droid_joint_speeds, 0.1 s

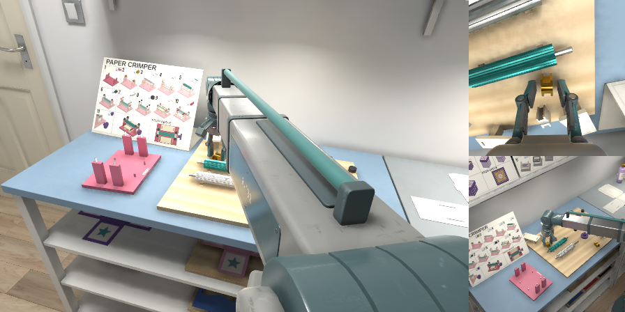R joints 66 84 145 135 0 -84 -142, 351 -671 41, 0 0 -100, 97 -24 0, 39. Torso joints 635. Base. Camera 132 112 529, 17 -84 -52, -97 -23 5

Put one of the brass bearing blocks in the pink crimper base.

[0.00, 0.00, 0.000, 0.000, 0.00, 0.00, 0.00, 0.59, 0.000, 0.000, 0.000, 0.00]
